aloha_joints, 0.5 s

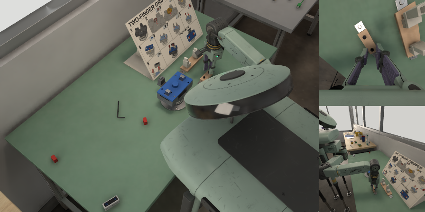R joints 102 100 -82 96 -79 96 -76, 542 -414 47, 0 0 -100, 95 -31 0, 20. Torso joints 610. Base. Camera -106 454 1173, 45 -39 -80, -65 -76 0
[1.777, 1.748, -1.439, 1.684, -1.383, 1.679, -1.325, 0.17, 0.610, 0.000, 0.000, 0.000]

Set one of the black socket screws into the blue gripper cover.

[1.781, 1.740, -1.448, 1.694, -1.393, 1.668, -1.313, 0.17, 0.610, 0.000, 0.000, 0.000]
